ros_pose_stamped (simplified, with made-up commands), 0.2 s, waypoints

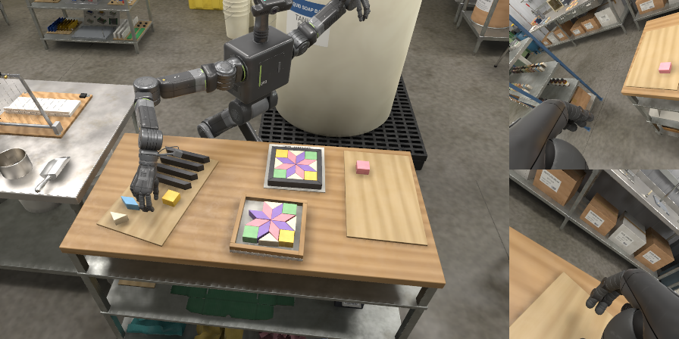R 298 -767 97, 0 0 -100, 57 -82 0, 37, tips 15 20 124, 24 73 125, 6 73 125, -10 40 66, -22 39 59. L 264 288 452, 0 0 -100, -100 0 0, 96, tips 15 12 123, 21 -106 124, 4 -106 125, -13 -107 122, -28 -104 102. Base. Camera 1205 -1106 1100, -54 49 -69, 67 74 -1
right_pose: {position: {x: 0.2978, y: -0.7666, z: 0.0968}, orientation: {x: 0.955, y: 0.297, z: 0.002, w: 0.001}}
right_gripper: {position: 0.0374}
right_thumb: {thumb_x: 0.0150, thumb_y: 0.0205, thumb_z: 0.1240}
right_index: {index_x: 0.0237, index_y: 0.0728, index_z: 0.1253}
right_middle: {middle_x: 0.0061, middle_y: 0.0730, middle_z: 0.1254}
right_ring: {ring_x: -0.0100, ring_y: 0.0403, ring_z: 0.0657}
right_little: {little_x: -0.0216, little_y: 0.0390, little_z: 0.0594}
left_pose: {position: {x: 0.2637, y: 0.2880, z: 0.4520}, orientation: {x: 0.707, y: -0.707, z: 0.000, w: 0.000}}
left_gripper: {position: 0.0960}
left_thumb: {thumb_x: 0.0150, thumb_y: 0.0120, thumb_z: 0.1231}
left_index: {index_x: 0.0211, index_y: -0.1057, index_z: 0.1242}
left_middle: {middle_x: 0.0040, middle_y: -0.1062, middle_z: 0.1253}
left_ring: {ring_x: -0.0125, ring_y: -0.1069, ring_z: 0.1215}
left_little: {little_x: -0.0281, little_y: -0.1044, little_z: 0.1022}
base: {forward: 0.0000, left: 0.0000, turn_left: 0.000}

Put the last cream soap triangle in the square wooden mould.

right_pose: {position: {x: 0.2601, y: -0.8155, z: 0.0967}, orientation: {x: 0.956, y: 0.293, z: 0.002, w: 0.000}}
right_gripper: {position: 0.0377}
right_thumb: {thumb_x: 0.0152, thumb_y: 0.0211, thumb_z: 0.1240}
right_index: {index_x: 0.0236, index_y: 0.0728, index_z: 0.1252}
right_middle: {middle_x: 0.0061, middle_y: 0.0731, middle_z: 0.1253}
right_ring: {ring_x: -0.0101, ring_y: 0.0397, ring_z: 0.0654}
right_little: {little_x: -0.0214, little_y: 0.0389, little_z: 0.0594}
left_pose: {position: {x: 0.2637, y: 0.2879, z: 0.4519}, orientation: {x: 0.707, y: -0.707, z: 0.000, w: 0.001}}
base: {forward: 0.0001, left: 0.0001, turn_left: 0.000}
